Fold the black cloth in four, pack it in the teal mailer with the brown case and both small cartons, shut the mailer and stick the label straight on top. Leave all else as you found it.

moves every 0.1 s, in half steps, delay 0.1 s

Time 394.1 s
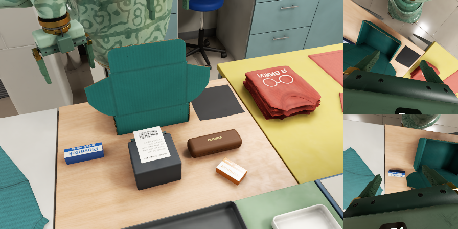C543 R430612409500600500582500557110e359563415 L496592457500600499582500558110e553530501

hold
B501501494
B502504479
R500500500 L500500500 B504508462
B506510452
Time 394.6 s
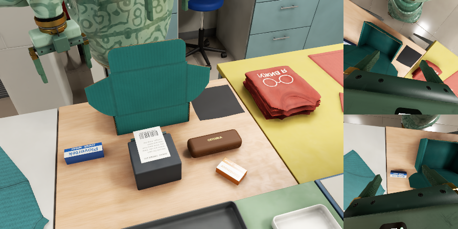C543 R425612411500600500585500552110e354563421 L493592454500600499585500553110e553530495

B506510451
B505509459
B503505476
R500498502
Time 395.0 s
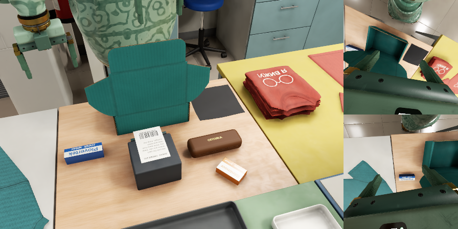C543 R416612414500600500591500542110e346563432 L489592449500600499591500542110e553530483

hold
hold
hold
R516504506500494500460 L512508500500508500460
R536508511500486500460 L526518500500520500460
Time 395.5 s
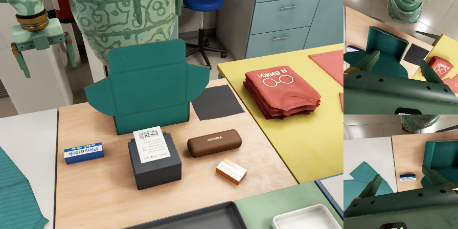C543 R416612414500600500591500542110e346563432 L489592449500600499591500542110e553530483

R568516519500474500460 L548534499498538502460
R594522527500464498480 L568548497498552502480
R610528530500456498500 L580556497498562502500
R618528532500454498500 L582560497498566500500
